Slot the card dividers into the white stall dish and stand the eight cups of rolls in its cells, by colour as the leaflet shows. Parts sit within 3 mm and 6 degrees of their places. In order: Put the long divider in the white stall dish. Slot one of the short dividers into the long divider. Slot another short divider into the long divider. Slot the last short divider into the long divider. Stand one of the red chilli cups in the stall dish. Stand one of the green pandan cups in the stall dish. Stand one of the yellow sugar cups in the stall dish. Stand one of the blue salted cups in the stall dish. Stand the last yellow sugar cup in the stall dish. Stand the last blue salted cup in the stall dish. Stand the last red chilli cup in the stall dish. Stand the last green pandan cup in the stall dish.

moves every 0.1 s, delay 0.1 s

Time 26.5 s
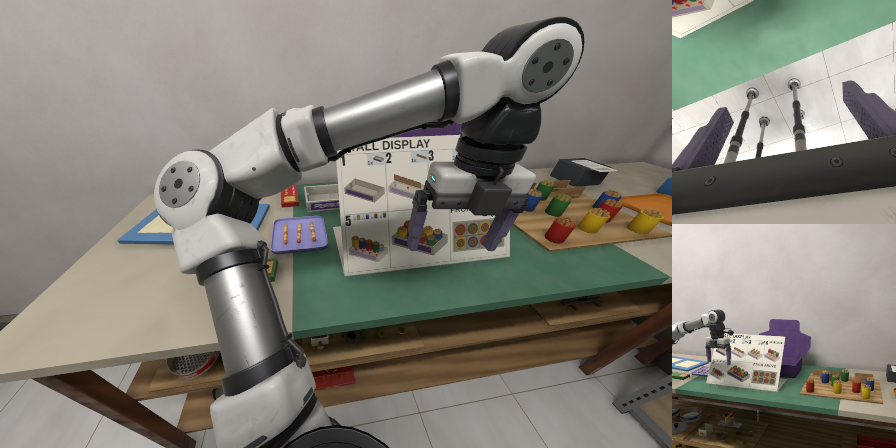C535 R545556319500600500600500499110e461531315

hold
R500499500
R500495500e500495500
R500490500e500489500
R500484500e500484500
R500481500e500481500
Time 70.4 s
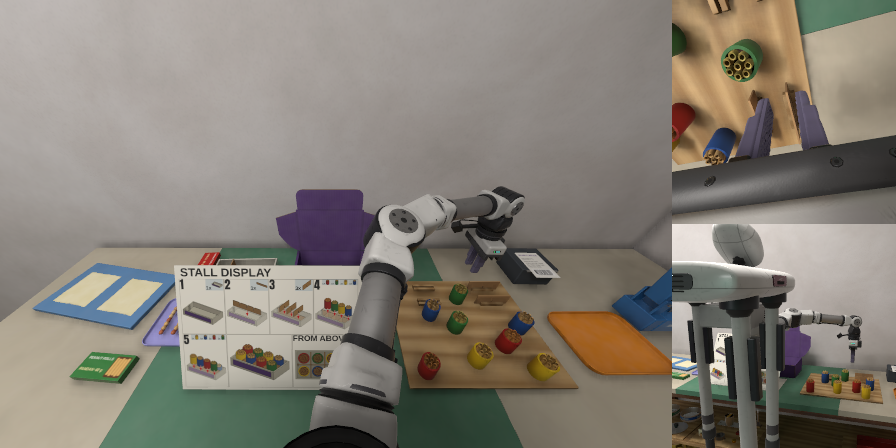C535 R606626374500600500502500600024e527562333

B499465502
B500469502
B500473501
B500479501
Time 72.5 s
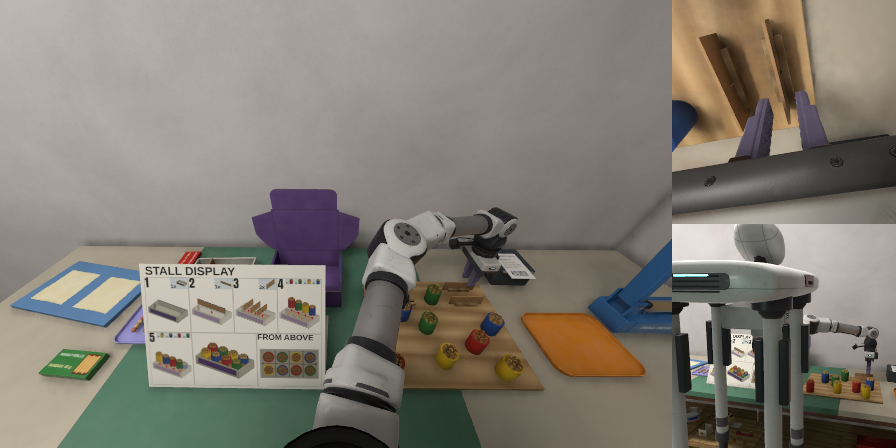C535 R608644374500600500501500600024e530572333

R500508500
hold
hold
R500500500500500500476
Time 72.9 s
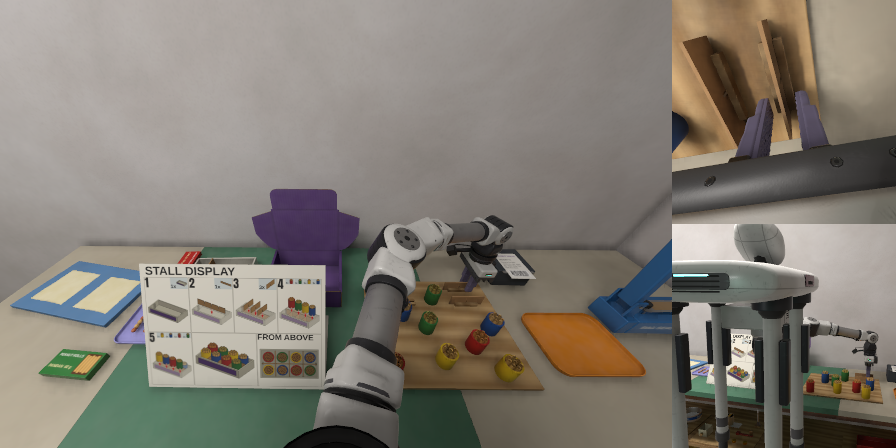C535 R608647374500600500501500600024e530573333

R500500500
hold
hold
hold
hold
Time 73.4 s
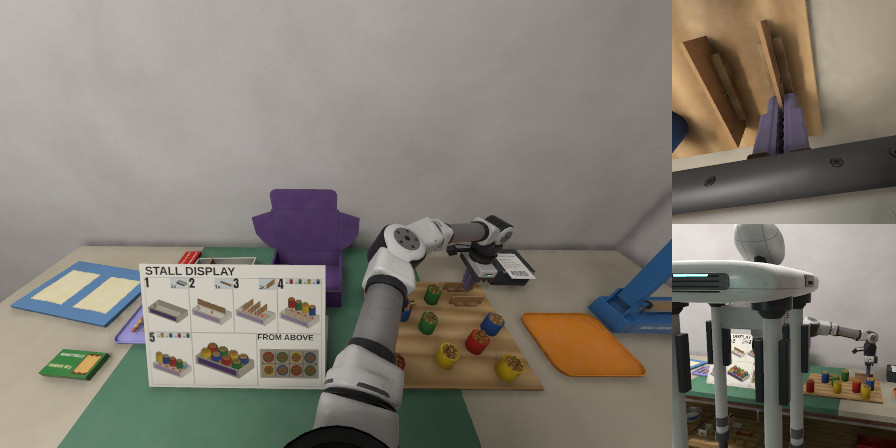C535 R608647374500600500501500600002e530573333

hold
hold
R500493500
R500485501
R500472501
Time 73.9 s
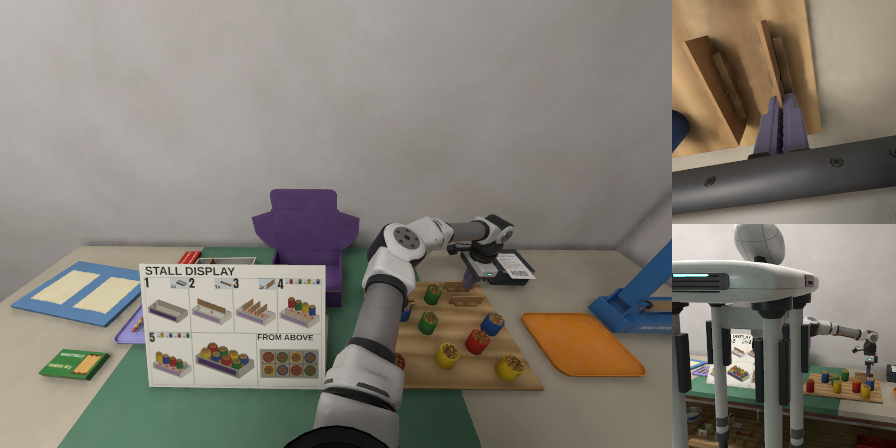C535 R608644374500600500501500600002e529571333

R499463500
R500457500
R500458500500500501500
R500468500
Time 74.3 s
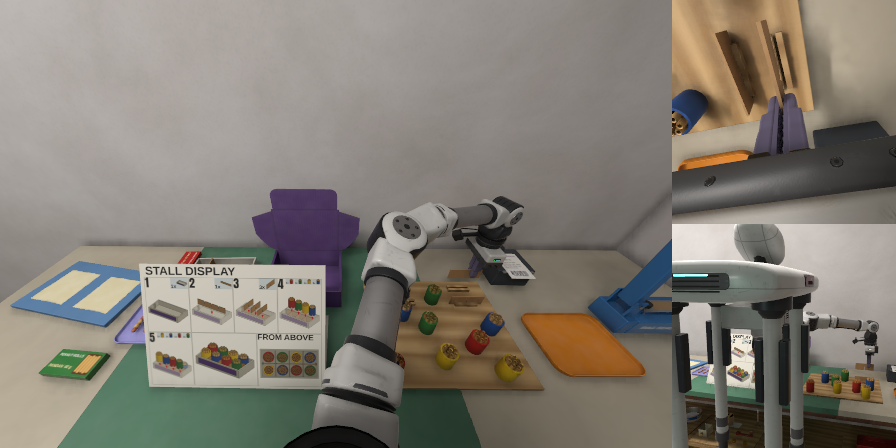C535 R608628374500600500501500600002e529563332

R500479500
R500490501
hold
hold
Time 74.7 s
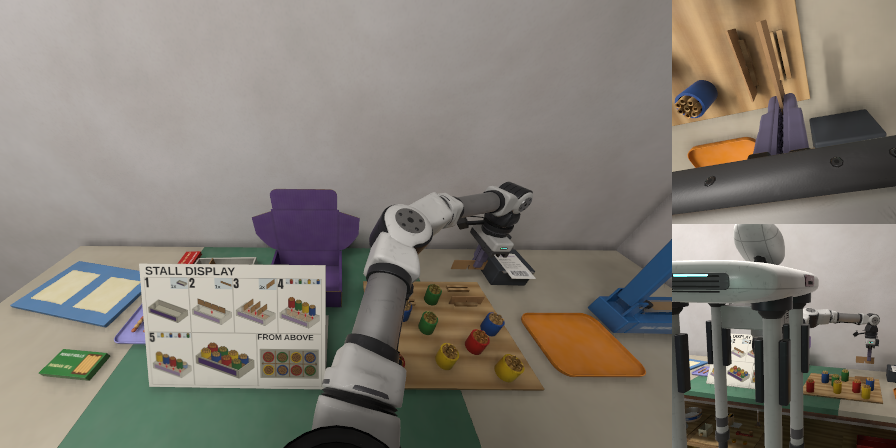C535 R608622374500600500501500600002e529561331

hold
B500501500
B500504500
B500509500
B500515500
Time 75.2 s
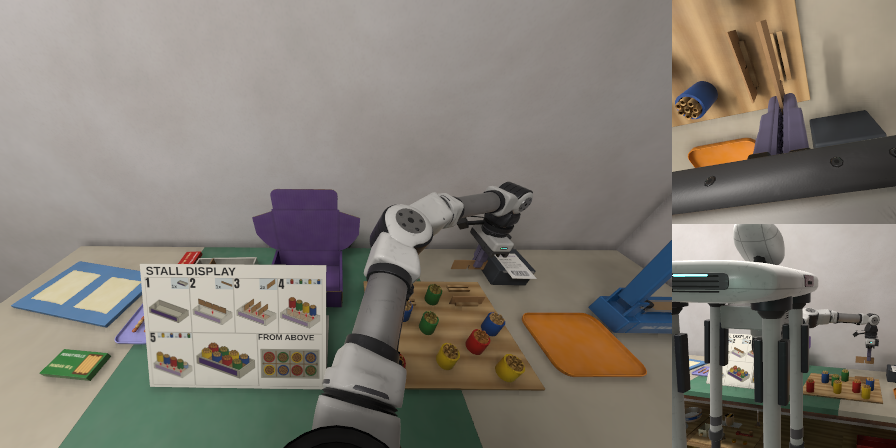C535 R608622374499600500501500600002e529561331

B500519500
B500524500
B499528500
B499532500
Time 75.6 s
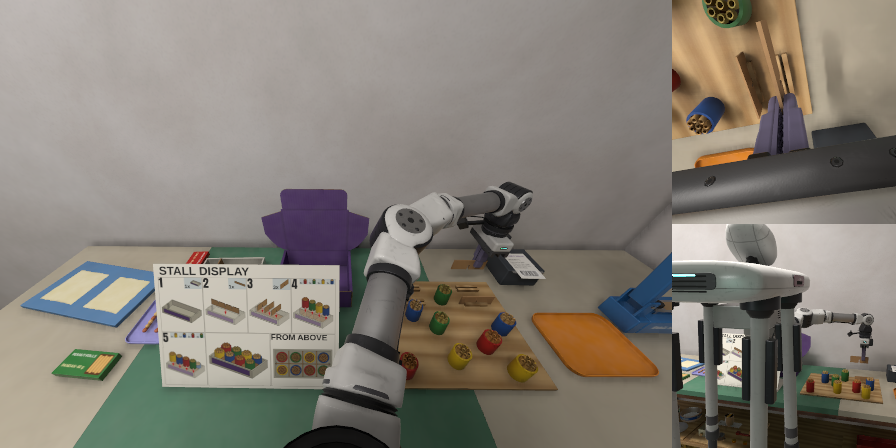C535 R608623374499600500501500600002e529561331

B500534500
B500537500
B500540500
B499543500
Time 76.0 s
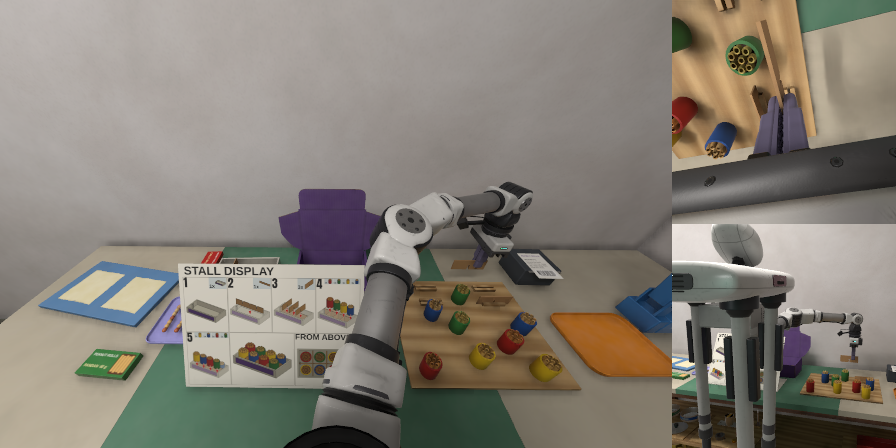C535 R608623374500600500501500600002e529561331

B499545500
B499545500
B500545500
B500545500
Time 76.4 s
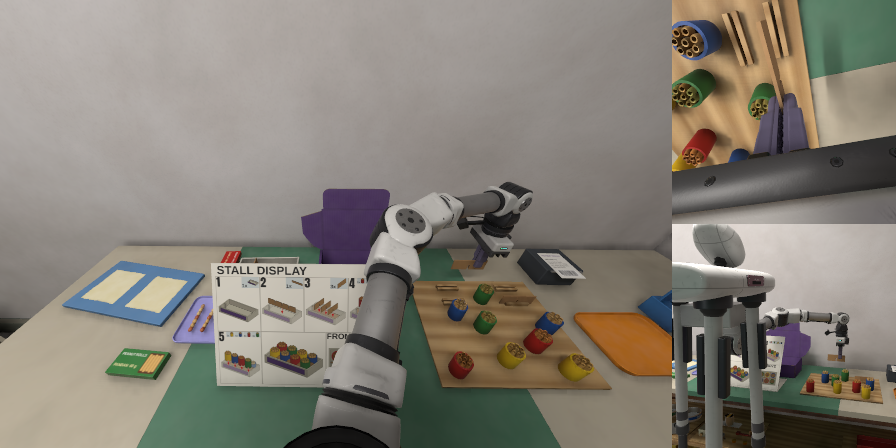C535 R608622374500600500501500600002e529561331

B500545500
B500544500
B500542500
B499540500
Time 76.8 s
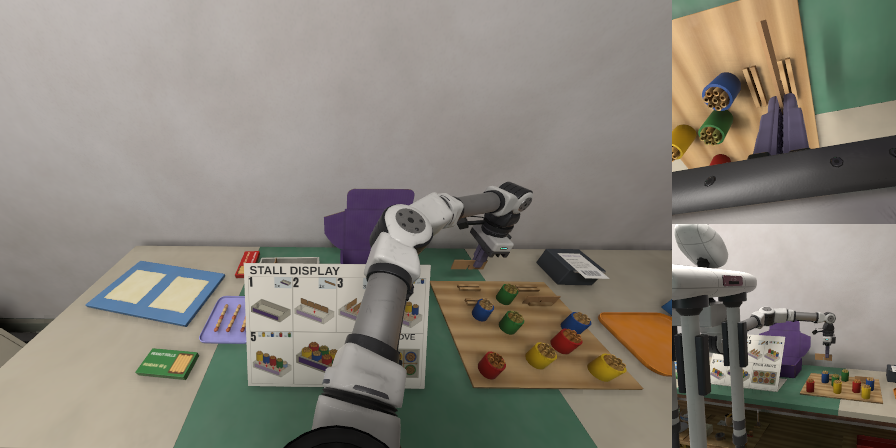C535 R608622374500600500501500600002e529561331

B499537500
B499534500
B500530500
B500526500
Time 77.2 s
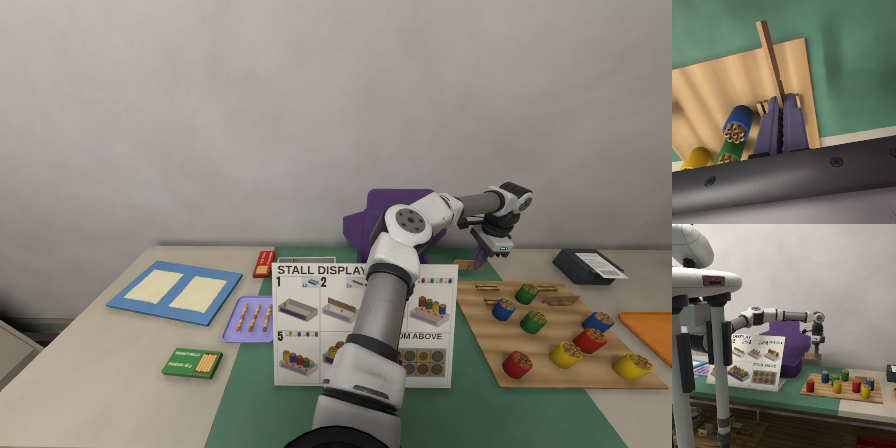C535 R608622374500600500501500600002e530561331

B500522500
B500518500
B500513500
B500508500
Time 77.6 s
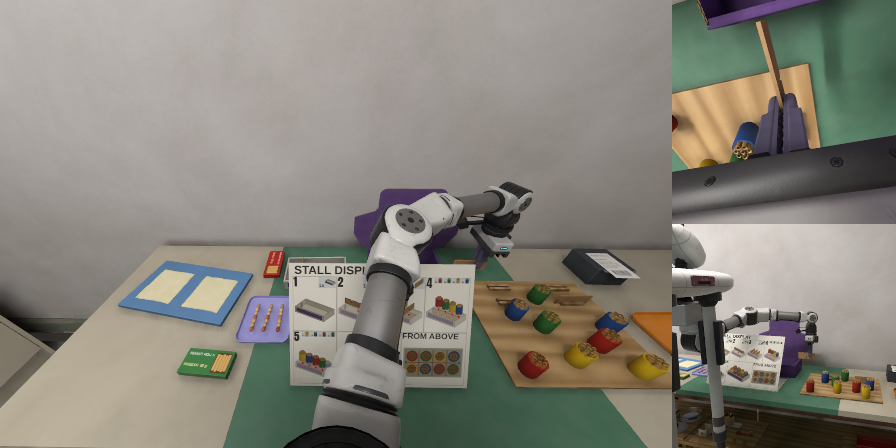C535 R608622374500600500501500600002e530561331

hold
hold
R499500500
R493500501500503500500
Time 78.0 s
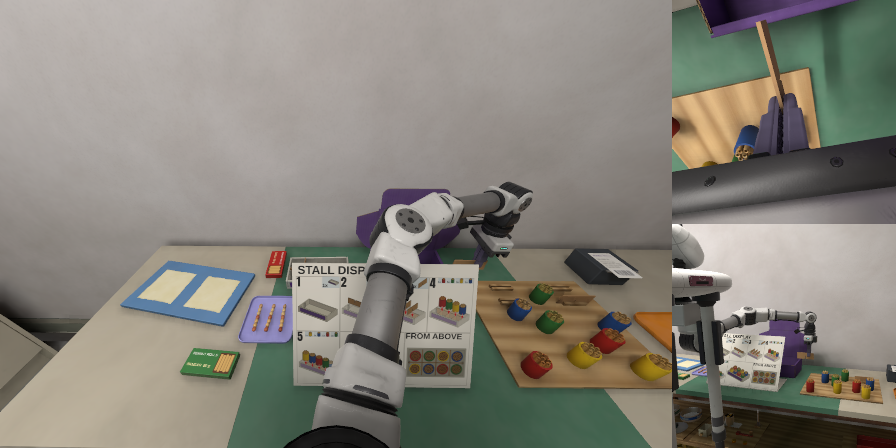C535 R608622374500600500501500600002e529561331

R483500502500506499500
R469500503500511499500
R457500504499515500500
R448499504499518500500
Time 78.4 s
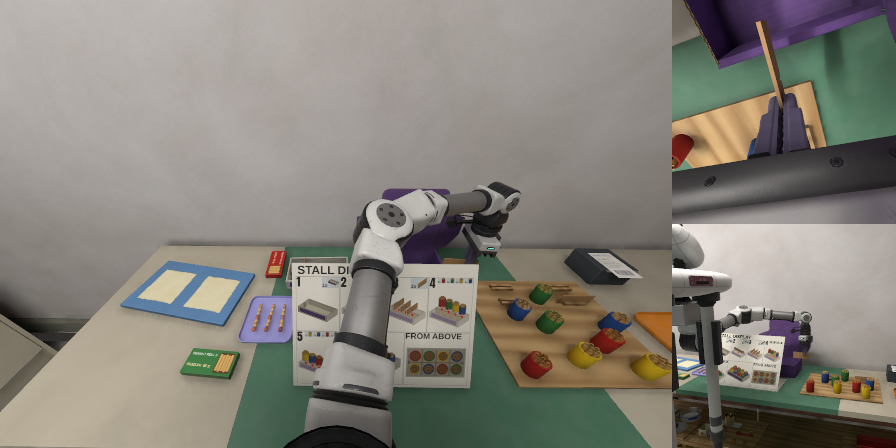C535 R597623375500600500516500599002e517559334

R444500505499520500500
R442500505500521500500
R442500505499521500500
R442500505499520500500
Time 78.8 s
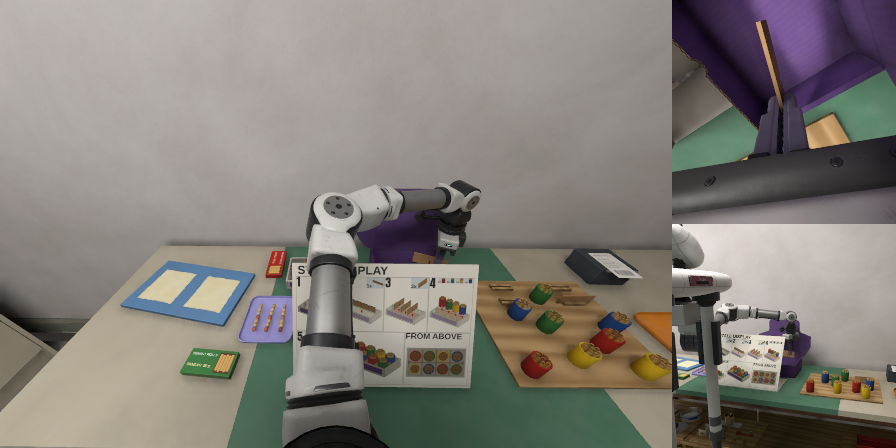C535 R573623377500600500544499590002e494556336

R442500505499520500500
R442500506500521500500
R442500506500521500500
R443500506500521500500
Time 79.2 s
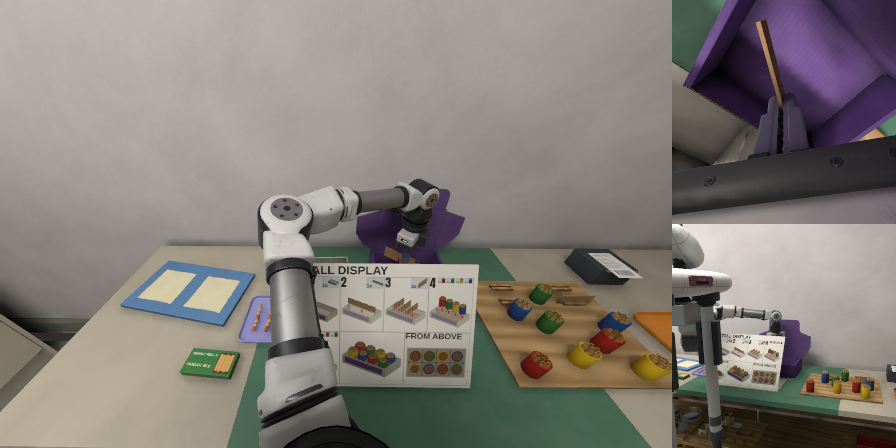C535 R549623380501600500568499573002e473556332

R443500505500521501500
R442500505499521501500
R442500505499520500500
R442501506500520500500
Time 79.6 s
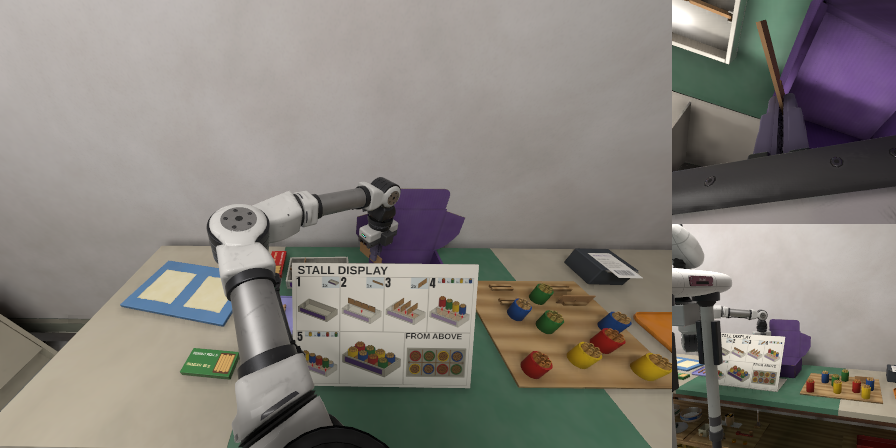C535 R525623382500600500587500550002e456558325

R443501506500521500500
R443500506500521500500
R443500505500521500500
R445500505500519500500
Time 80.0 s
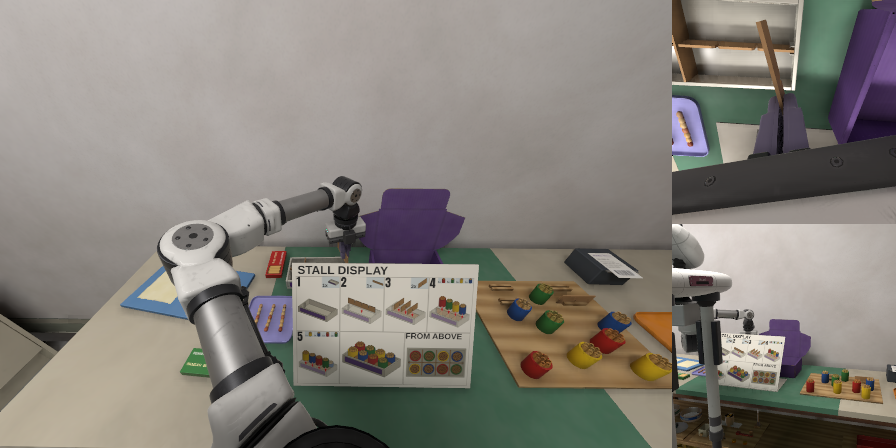C535 R501623385501600500598499522002e443560316

R451501505500517500500
R464501504500513501500
R476500502500509501500
R489500501500505501500
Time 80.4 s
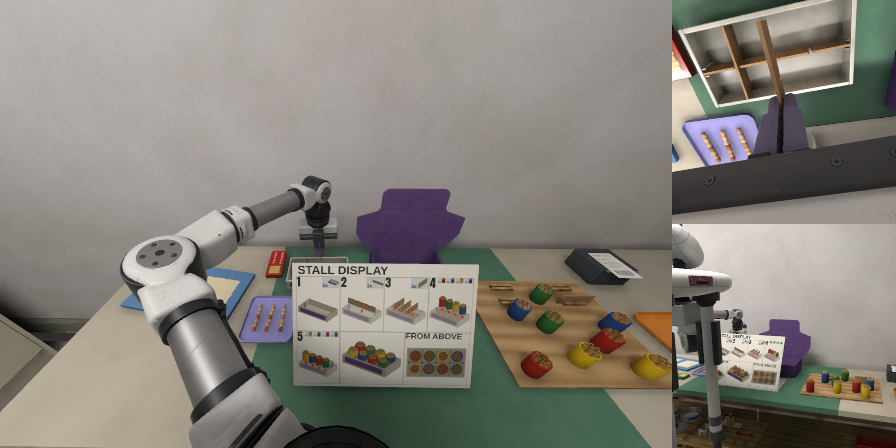C535 R485623386500600500600500503002e437562311

R496500500
R500500500
hold
R500501500
R501506500503500499500
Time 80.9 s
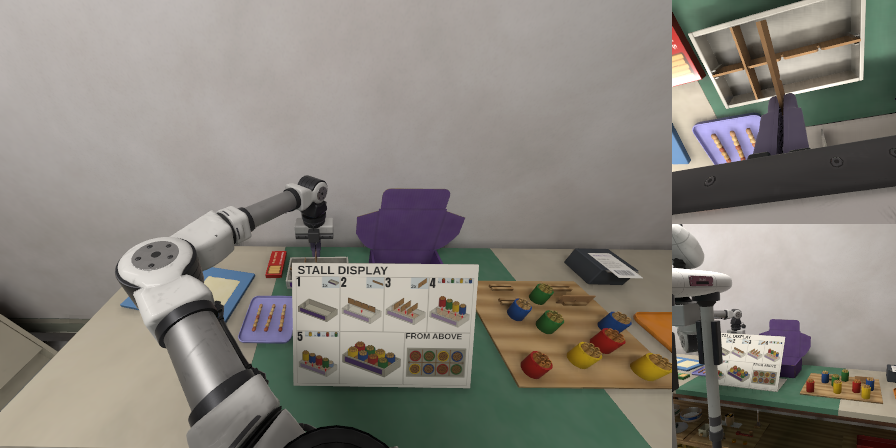C535 R484623387500600500600500501002e436562311

R501513500505500499500
R501522500506499500500e494506495
R502529500505499500500
R501526500505500500500
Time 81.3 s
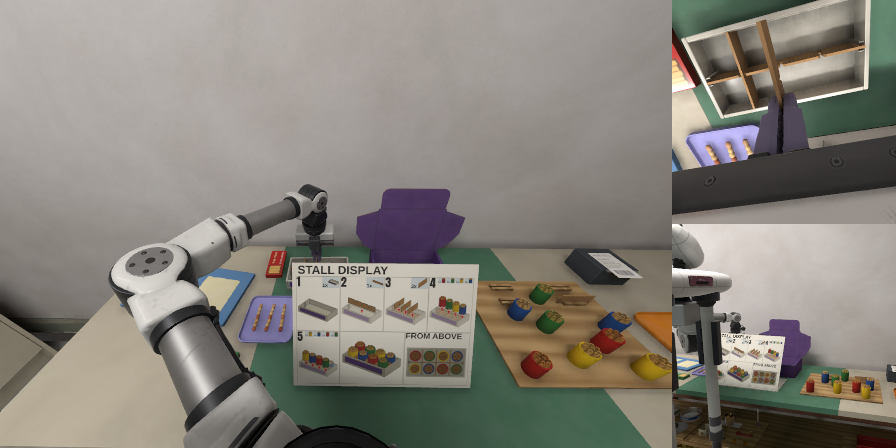C535 R485631387500600507600500502002e434564309

R501519500505500500500
R501509500504500500500
hold
hold
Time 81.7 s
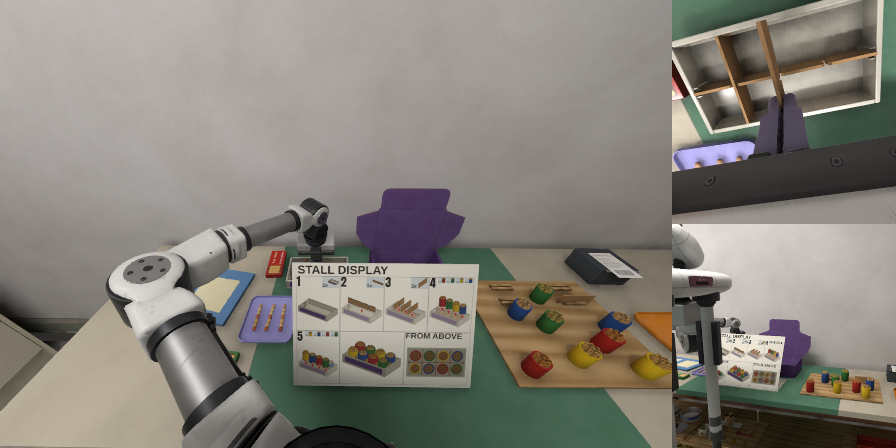C535 R485636387500599512600500502002e432566308

hold
R499501500
R499503500
R499505500
R499506500
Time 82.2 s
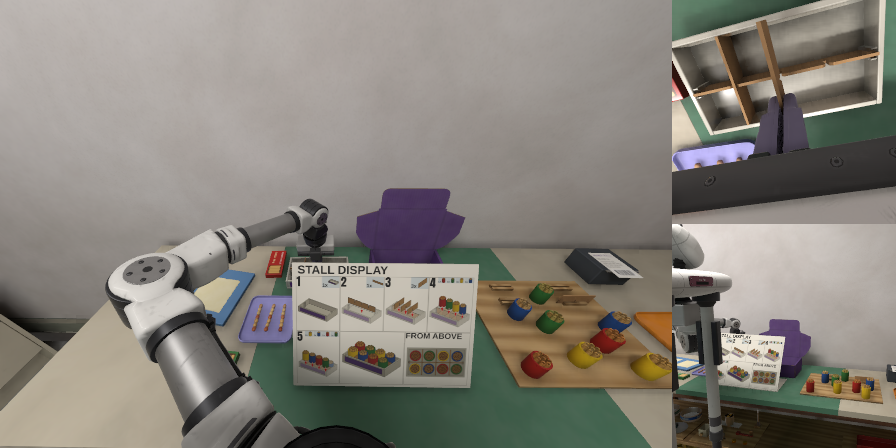C535 R484637387500599512600500502002e432567308

R500505500
R500504499
R500503499
R500503498
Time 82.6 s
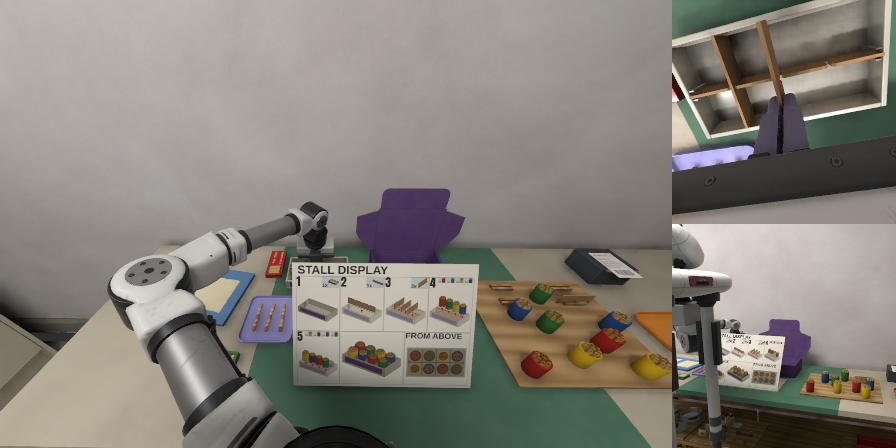C535 R484639387500599512600500502002e432568308

R500502498
R500502498499500500500
R500502499498500500500
R500503499496500500500
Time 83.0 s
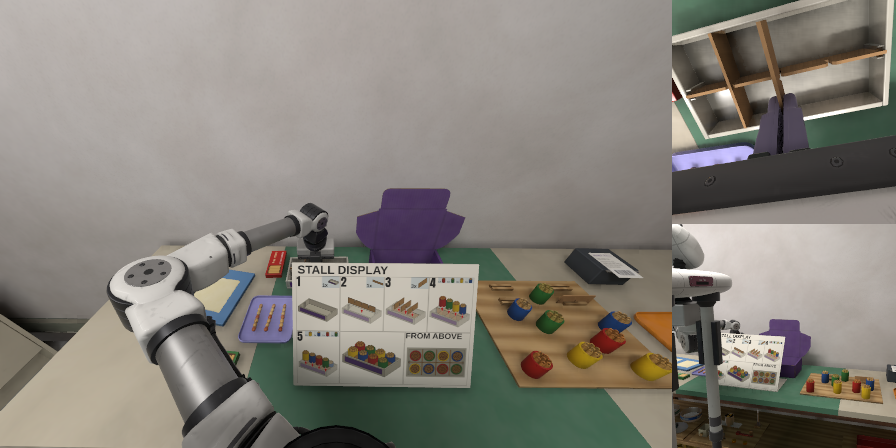C535 R484640386500599511600500502002e432568308

R500504500494500500500
R500505500493500500500
R500506500494500500500
R500506500495500500500
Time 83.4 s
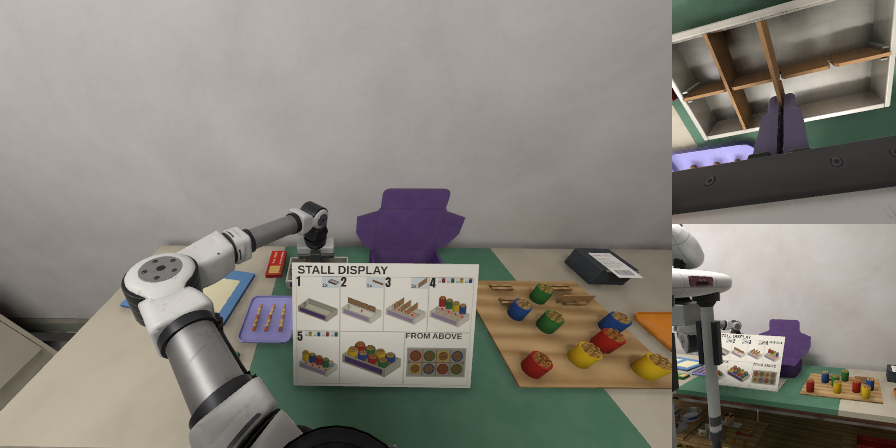C535 R484642386500600503600500502002e435570311

R500506500
R500506501498500500500
R500506501
R500506500
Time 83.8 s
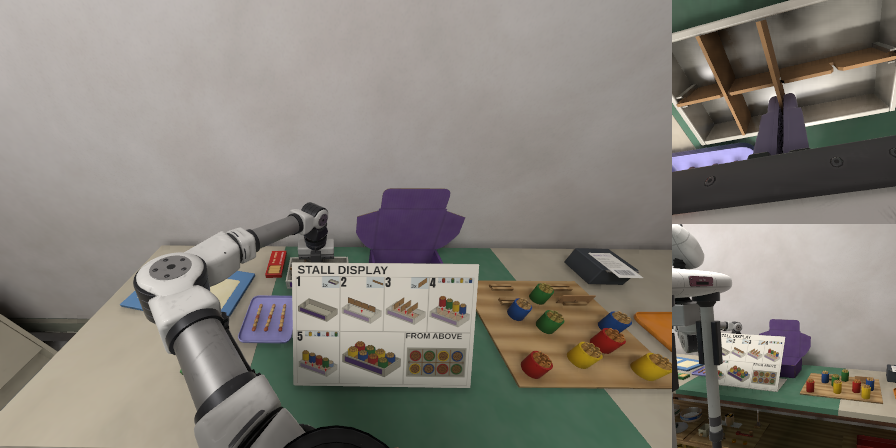C535 R484644387500600500600500502002e436571313

R500506500
R500505500
R500505500
R500505500
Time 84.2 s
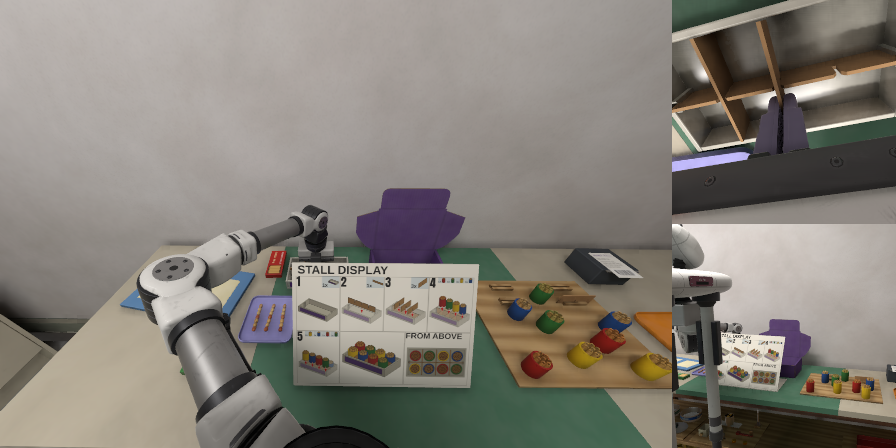C535 R484646387500600500600500502002e436572313

R500505500
R500505500
R500504500
hold
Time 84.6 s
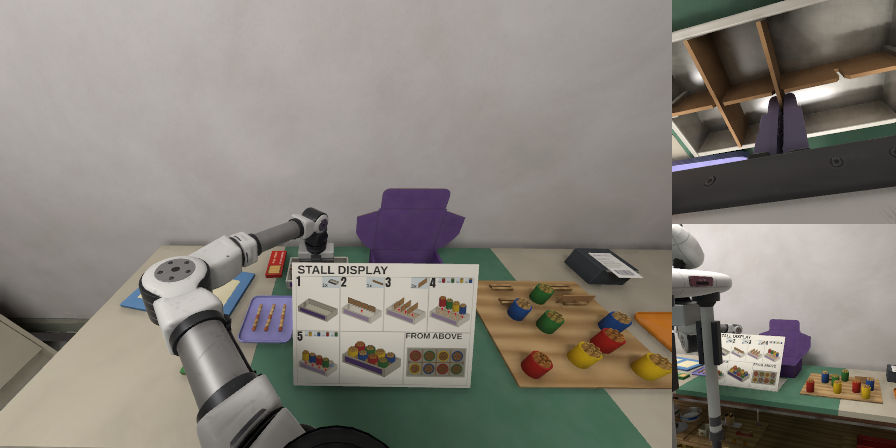C535 R484648387500600500600500502002e436573313

hold
R500502500499500500512
hold
hold
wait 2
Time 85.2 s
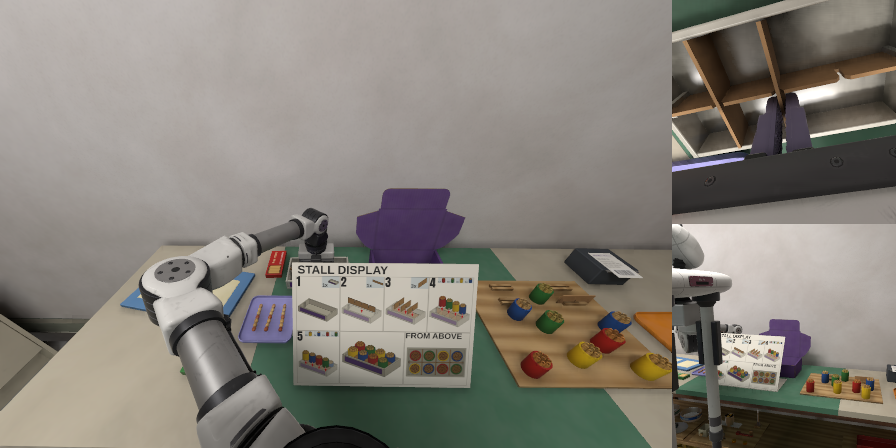C535 R484649387500600500600500502014e436573313

hold
hold
hold
R500492500
R500483500501500500500
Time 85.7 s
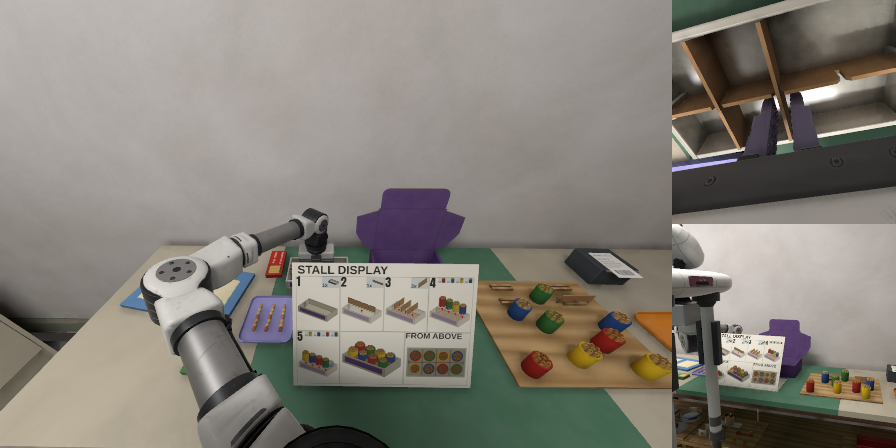C535 R484648387500600500600500502014e436573313

R500470500
R501462500
R509460499
R519465496
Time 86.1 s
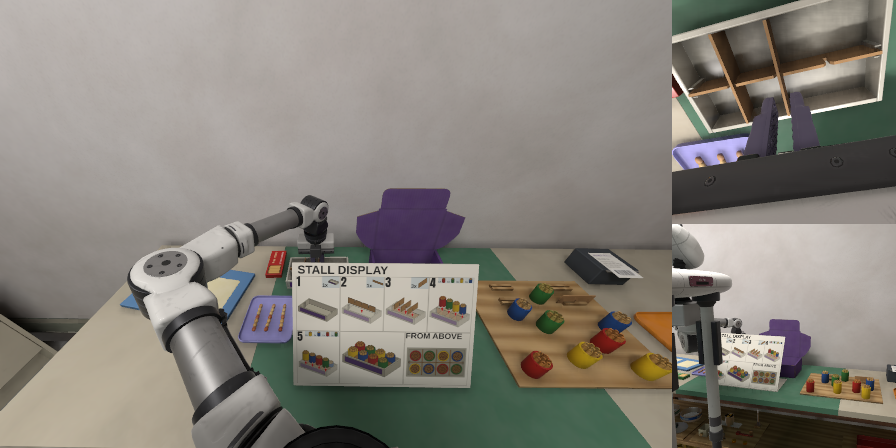C535 R486634386500600501600500502014e436566312

R535475493500495500500
R548483492500489500500
R555492491499485500500
R557496490499482500503
